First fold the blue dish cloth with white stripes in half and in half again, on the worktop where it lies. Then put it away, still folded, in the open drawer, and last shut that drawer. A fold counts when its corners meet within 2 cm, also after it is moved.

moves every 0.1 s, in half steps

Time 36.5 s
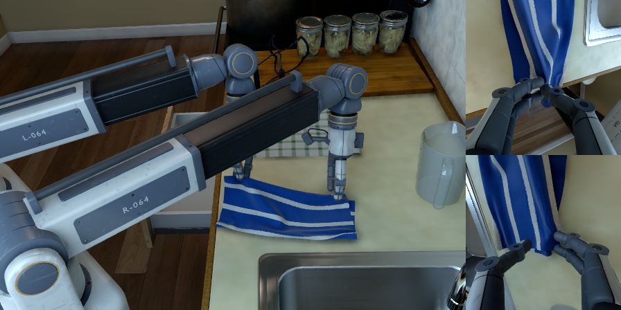C538 R543683453494596471510529595034t500473645i512525647m488525647e526626456 L491671455495595469476469408000t500505643i512493646m488494645e469616468

R499496504m500502500
R498496506
R498496506
hold
R499496504 L498498499
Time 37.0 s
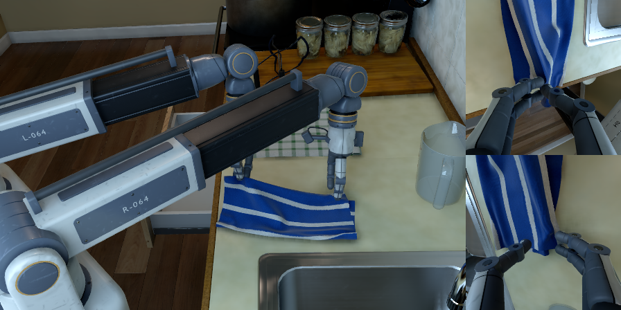C538 R543683454494596472510529595036t500473645i512526647m488526647e526626457 L491671455495595469476469408000t500505643i512493646m488494645e469616468

R499496504
hold
hold
hold
R483496507497496497500t500498500i500502500m500502500 L498494499491500501500
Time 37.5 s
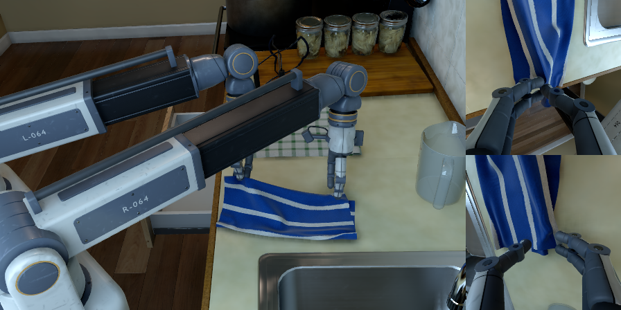C538 R543683455494596471510529595036t500473645i512526647m488526647e526626458 L491671455495595469476469408000t500505643i512493646m488494645e469616468

R470496515493490496500 L499490502482502502500
R458496518491490497500 L499488504477502505500
R460500512492492497500 L499488504475500504500
R462504506 L499488502475500504500
R465506499498498499500 L499488504475500504500
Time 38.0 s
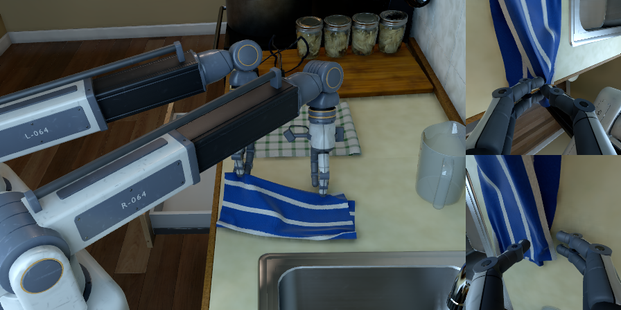C538 R535683458499594466504534594039t500471645i512528647m488528647e516627462 L491669455491588453477452415000t500505643i512493646m488494645e472618477

R465506497 L499488502477500505500
R469508498 L499490502478500503500
R479504499 L497492501
L497496501494500500500
hold
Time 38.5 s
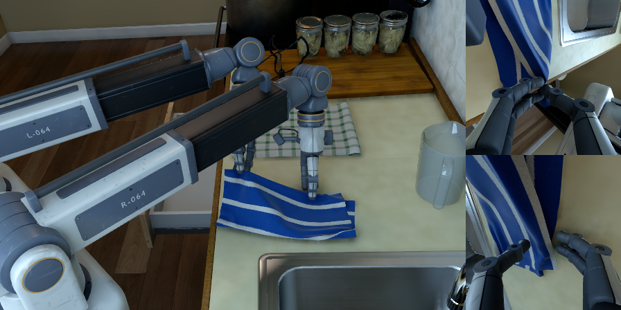C538 R529685458499594466504534594039t500471645i512528647m488528647e511629462 L491668456489580441478440423000t500505643i512493646m488494645e474621484

hold
hold
R499498496t500502500i500498500m500498500
R498500493t500506499i500495499m500495499
R499500491t500501500i500499500m500499500
